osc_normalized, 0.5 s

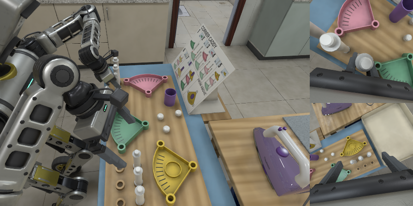R 460 -287 335, 49 -8 -87, -16 -99 0, 110. L 391 166 113, 42 18 -89, 40 -92 0, 24. Camera 495 -547 726, 8 69 -72, 100 -7 4

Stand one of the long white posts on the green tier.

[0.000, 0.000, 0.000, 0.000, 0.000, 0.000, -1.00, 0.012, -0.070, 0.281, -0.001, 0.000, -0.066, 0.75]
